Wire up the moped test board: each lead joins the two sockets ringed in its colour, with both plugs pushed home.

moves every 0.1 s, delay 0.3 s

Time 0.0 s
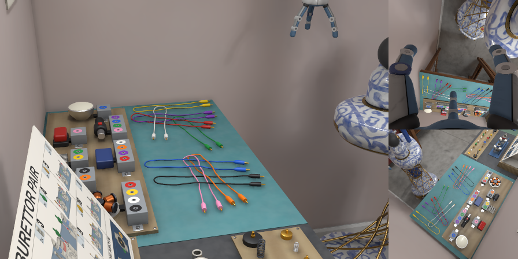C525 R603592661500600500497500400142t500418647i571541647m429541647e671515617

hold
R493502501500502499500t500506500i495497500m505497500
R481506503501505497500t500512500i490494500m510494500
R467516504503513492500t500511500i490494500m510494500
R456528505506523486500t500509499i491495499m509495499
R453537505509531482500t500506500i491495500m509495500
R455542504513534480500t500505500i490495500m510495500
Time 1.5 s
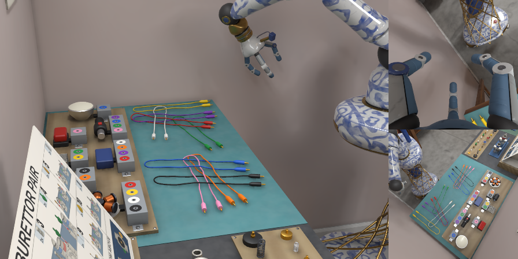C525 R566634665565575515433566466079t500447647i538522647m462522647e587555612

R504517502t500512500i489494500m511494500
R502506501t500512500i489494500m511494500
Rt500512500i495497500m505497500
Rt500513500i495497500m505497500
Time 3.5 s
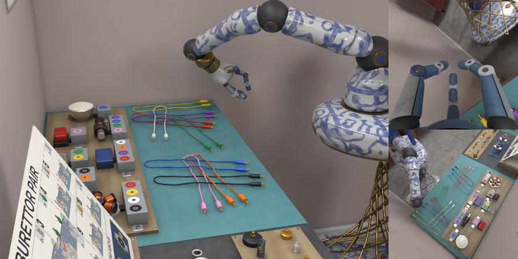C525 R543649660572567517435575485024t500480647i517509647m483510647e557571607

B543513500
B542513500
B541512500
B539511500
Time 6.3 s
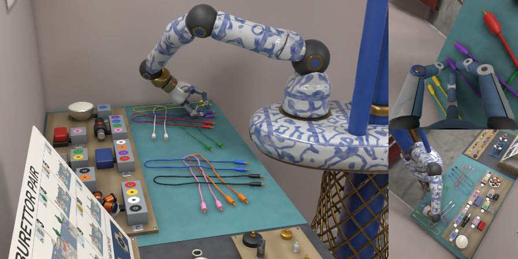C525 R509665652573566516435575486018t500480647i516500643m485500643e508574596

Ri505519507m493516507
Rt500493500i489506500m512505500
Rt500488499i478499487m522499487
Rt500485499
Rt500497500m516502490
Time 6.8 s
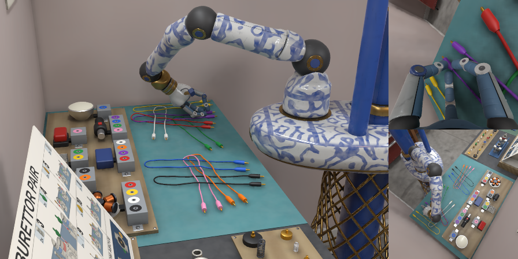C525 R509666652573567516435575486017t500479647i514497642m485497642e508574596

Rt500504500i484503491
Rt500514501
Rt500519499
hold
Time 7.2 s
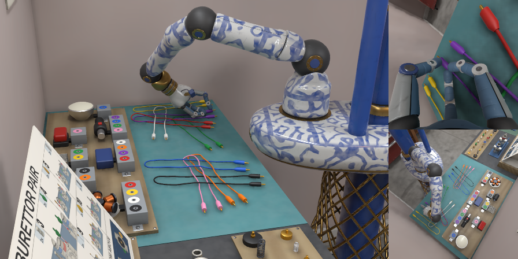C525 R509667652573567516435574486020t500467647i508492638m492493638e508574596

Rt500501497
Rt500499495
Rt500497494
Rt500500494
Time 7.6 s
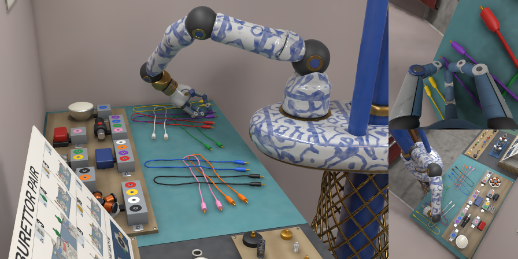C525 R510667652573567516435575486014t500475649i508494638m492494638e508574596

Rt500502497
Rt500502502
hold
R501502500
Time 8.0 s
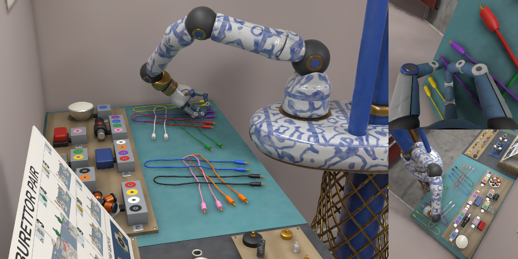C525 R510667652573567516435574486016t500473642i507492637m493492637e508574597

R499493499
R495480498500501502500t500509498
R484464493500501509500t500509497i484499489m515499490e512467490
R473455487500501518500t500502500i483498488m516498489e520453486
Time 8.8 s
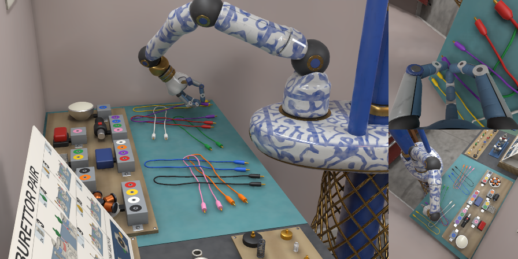C525 R501652648559579515422561487008t500479644i506496638m493496638e516556592

R450473476497503537500
R449477476496504537500i481498486m519498487
R448482476495504537500
R446488476495503536500m519499487
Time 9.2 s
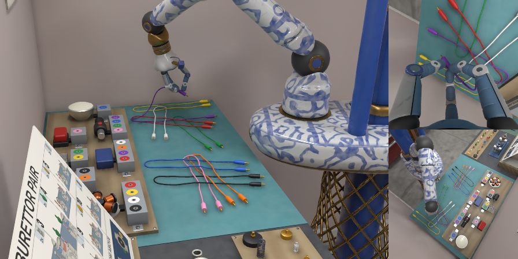C525 R480638639514598512402515489012t500474647i506495638m494496638e532537589

R444495475495502534500
R445502475494502531500i480499486e500500523
R451514479495502524500
R460525484496501517500
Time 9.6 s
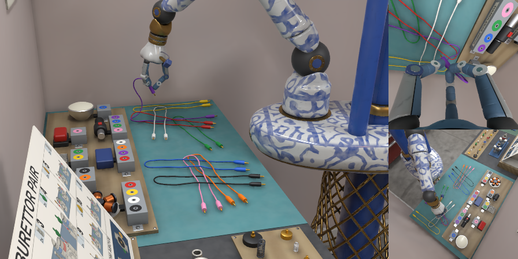C525 R456631628463593505407463495012t500473647i506496638m494496638e540530593

R473526490498501510500
R486520496
R495512497
R498505499499499501500
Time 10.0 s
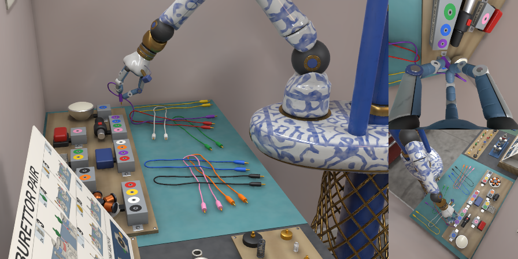C525 R436637619437578501422437500012t500473647i506496638m494496638e535535607

hold
hold
hold
hold
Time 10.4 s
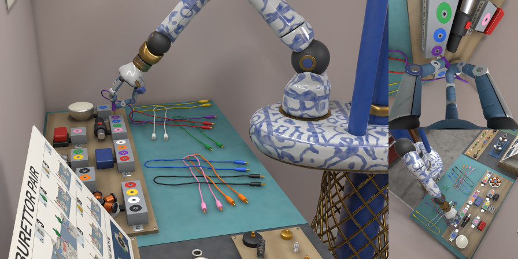C525 R434641619435576501424435501012t500473647i506496638m494496638e534538613

hold
hold
hold
R500500500
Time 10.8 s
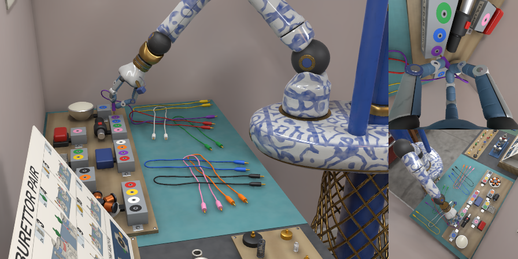C525 R434641618435576500424435501012t500473647i506496638m494496638e534538614

hold
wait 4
R502502498501500500500
R503504496502500499500
R502505497
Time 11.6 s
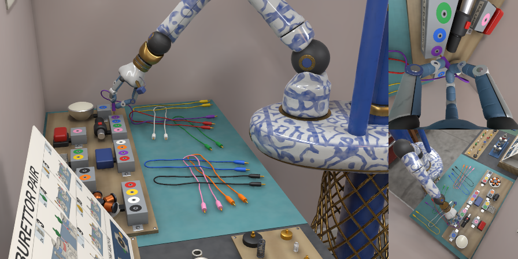C525 R434641618435576500424435501012t500473647i506496638m494496638e534538614

R500504497
R501504500
R501505500
R500506500e501506517
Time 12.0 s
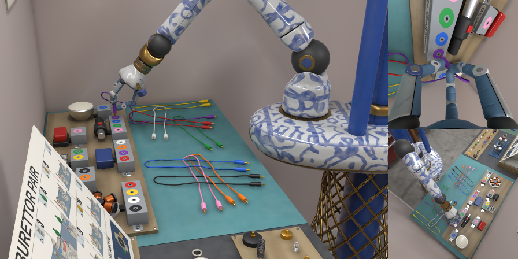C525 R434643617436577502423436499011t500473647i506496638m494496638e533539614

R500505500e501506516
Re500504509
Re500502503
R500502500e500501501
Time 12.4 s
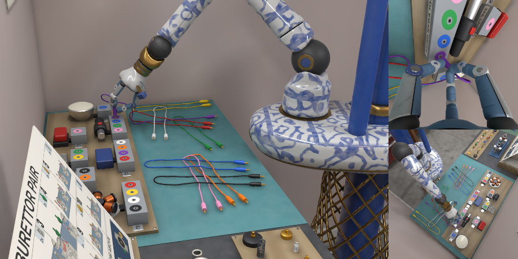C525 R435645617436577502423436500011t500473647i506496638m494497638e533540619

Re499501500
hold
hold
R500504499
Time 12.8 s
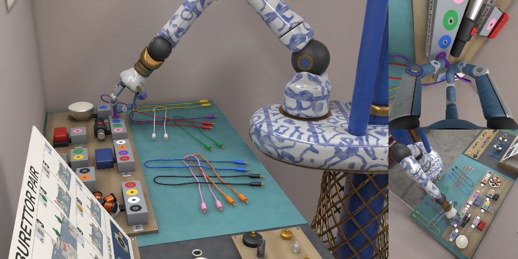C525 R435645617436577502423436500011t500473647i506496638m494497638e533541619

R501506499
R501508500500500500500
R501509500t500501500
R501510499
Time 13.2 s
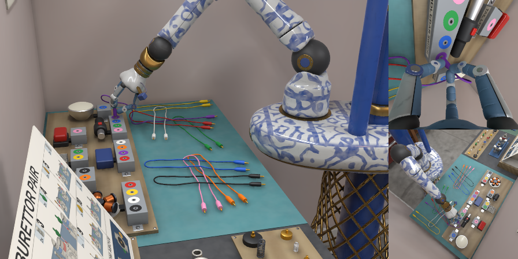C525 R435646617436576502424436500011t500473647i506497638m494497638e533541621

R501509500
R501511500
R501512500
R500512499
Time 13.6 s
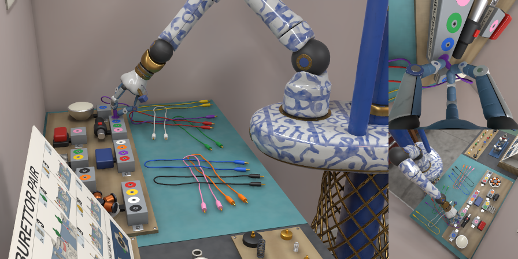C525 R435648617435576502424435499010t500474647i506499638m493499639e533543624

hold
hold
R498507500t500503499i511508508m490508508
R497503500t500509497i504504505m496504505
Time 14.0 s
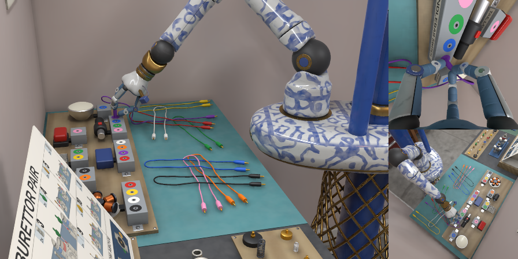C525 R436648617435576502424435499010t500474647i506502638m493502639e533544626

R497500500t500511496i500501503m500501503
R499495500t500506498i499500501m501500501
R505494500t500500502i508505504m493504504
R508497499t500498502i510506504m491506504
R512499499
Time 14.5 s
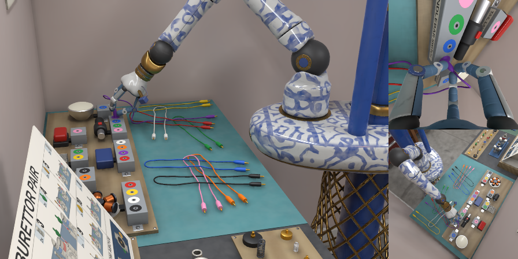C525 R435648617436577502423436500010t500481645i508505643m490505643e533543623

R514498499i503502501m497502501
R509499500
R503500500
hold
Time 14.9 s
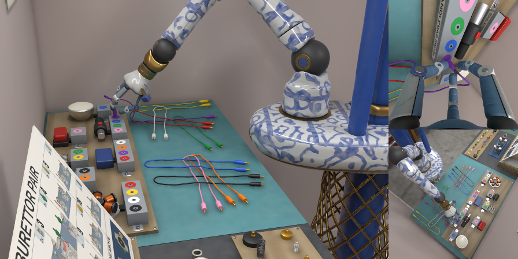C525 R439647617436577502423436499024t500480647i517510647m483510647e537541626

hold
R505489501
R510481501
R513482501500500497500
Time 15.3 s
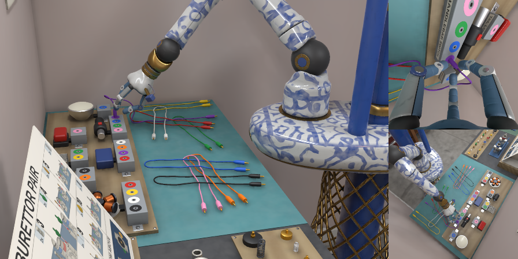C525 R441647617436577502423436500025t500480647i517510647m482510647e537541627

R513487502499500494500
R510483502498501494500
R511480502498501495500
R513483504498501494500
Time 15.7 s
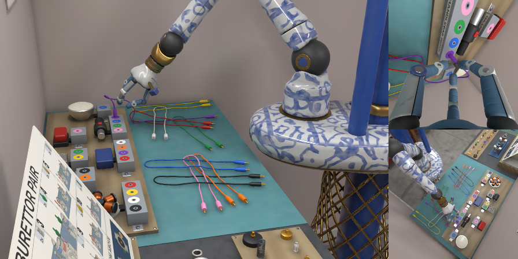C525 R445641618438578502422438500025t500480647i517510647m482510647e540532612

R517487505497501490500
R530488507495502478500e502498478
R544490512493503467500e494504484
R550498518493504460500e479514492
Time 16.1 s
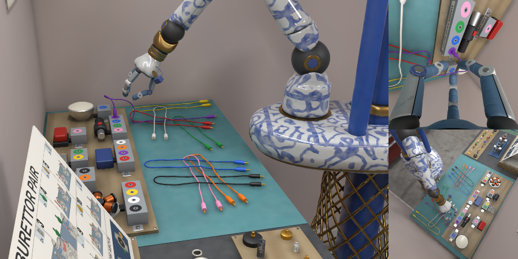C525 R450633619445583499417445502025t500480647i517510647m482510647e543528595

R548508517493505457500
R545517515494505456500
R544524514495504457500
R544531513496504457500
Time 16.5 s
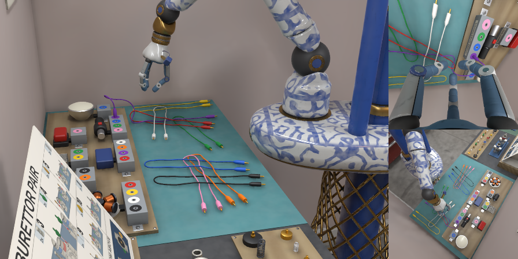C525 R470631623488599491401489510025t500480647i517510647m482510647e536532591

R542538510497503458500
R537542507498502464500
R531541505498501473500
R522532502499501485500e484537503
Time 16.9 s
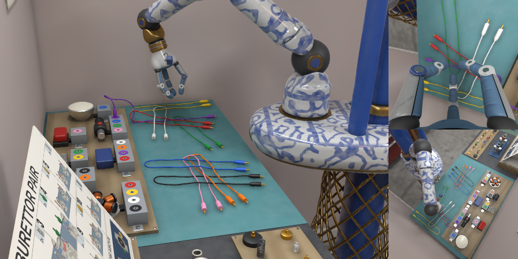C525 R490642629547587485414549515025t500480647i517510647m482510647e517554596

R513522500
R506510499
R501503500
hold
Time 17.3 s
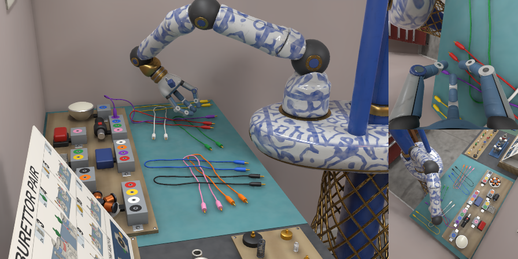C525 R502656631572567482435575516025t500480647i517510647m482510647e509570598

hold
R506506497500498500500
R513512495500496500500
R514513495500496501500
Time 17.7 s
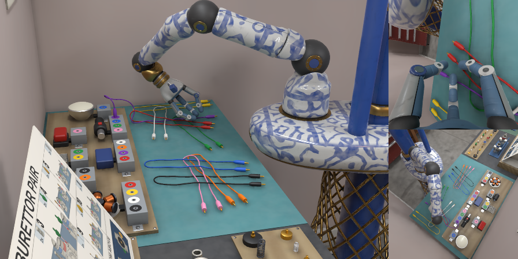C525 R503658631572567483435574516025t500480647i517510647m482510647e509570598

R511512498
R507516499
R504519499
R503516499
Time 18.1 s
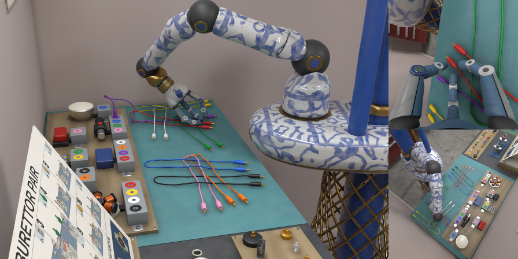C525 R508663629572567486434574513024t500480647i517510647m482510647e509569596

R504512499i502511504m497509504
Ri503515505m496513505
Ri504517506m495515506
Rt500493500i488505500m512505500
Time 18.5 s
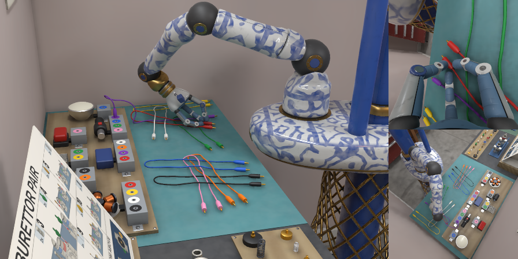C525 R508666629572568486433574513018t500480647i515498643m485498643e509571596

Rt500488500i478498488m522499488
Rt500492500
Rt500499500m515501490
Rt500504500i484503492
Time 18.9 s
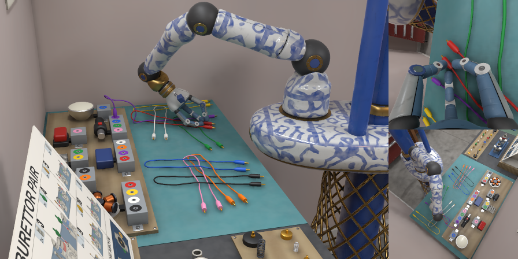C525 R508667629572568485433573512015t500473647i509494640m493495640e509571596

Ri483502491
Rt500503500m513502493
Rt500505499
Rt500507498i482501490
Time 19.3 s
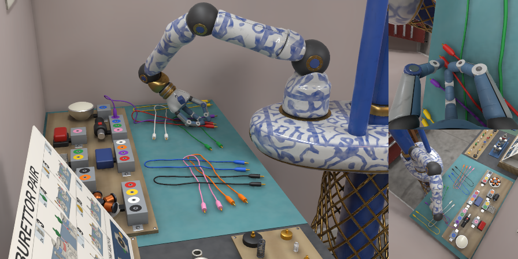C525 R508667629572568486433573513016t500472647i508493638m494493637e509571596

Rt500508497
hold
hold
R501493497
R499481490500500500500
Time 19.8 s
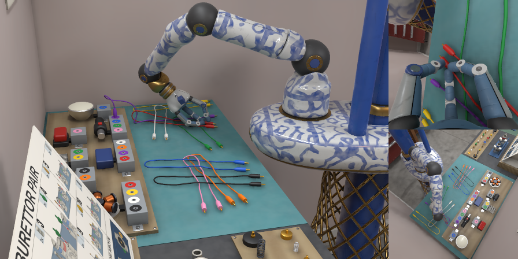C525 R508667629572568486433573513014t500474647i508493638m494493637e509571596

R493469476498499505500t500497501m515500491
R487462463495499510500t500492503i483498489m516498490
R484462453492498515500t500489503m517498489
R482467448491497518500t500497501m518498488e530455479
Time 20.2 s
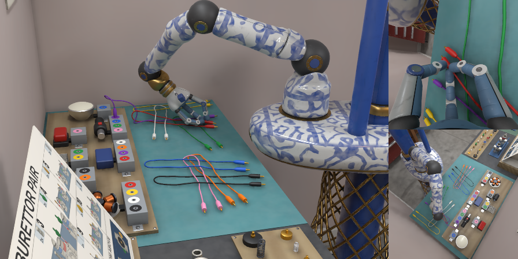C525 R508662626571569485433573512009t500478645i507495639m493496639e511564593

R482471445491497520500t500502499
R481474444492496521500t500504499m519498488
R481477443492495523500
R481479442492495524500
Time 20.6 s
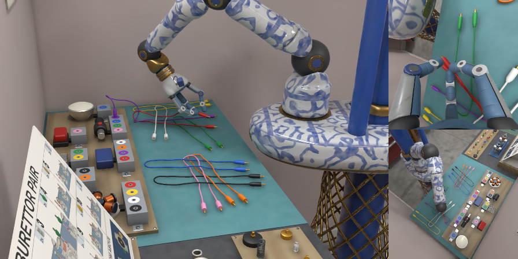C525 R501648605554582480417556502015t500470648i507495639m493496639e524545585

R481481441493495525500
R481483442494494526500
R480486442496493527500
R480488441497494527500
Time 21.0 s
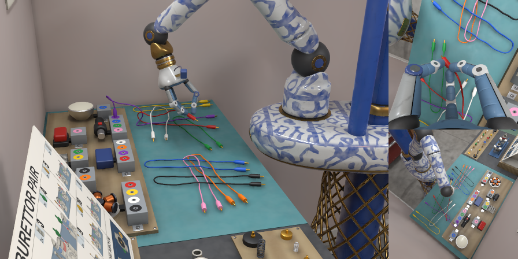C525 R492638580526593473403524491013t500473647i507495639m494496639e541530580

R479490440498494526500
R479492440499494526500e517494486
R478495439501494525500
R478497439502495524500
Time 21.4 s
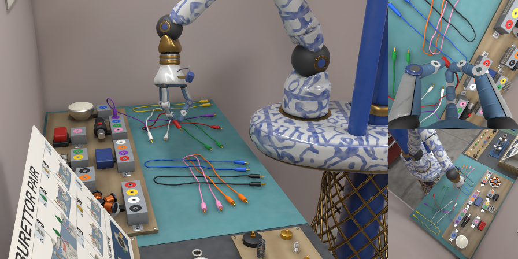C525 R483633555493595469403486481013t500473647i508495639m494496639e553524577

R477502440502496522500
R476507441502496520500
R478516446502497517500
R480523454501498513500
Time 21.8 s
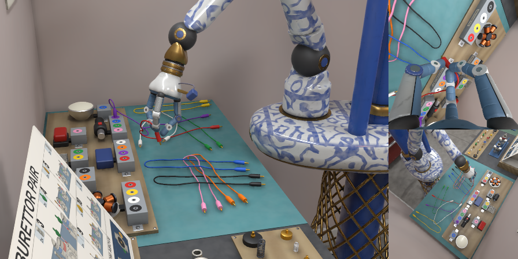C525 R473630529463587468415455473013t500473647i508495639m494496639e555525568

R485525471501499507500
R490521486
R496512496
R498505500
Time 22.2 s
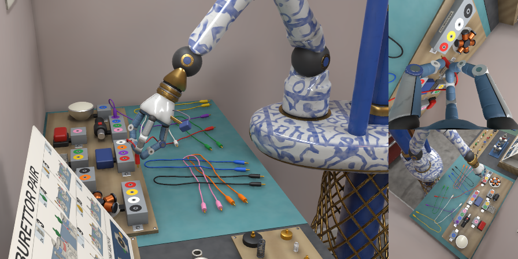C525 R464637507447579468428439468013t500473647i508495639m494496639e549534555

R499501501499500501500
R500500500
hold
hold
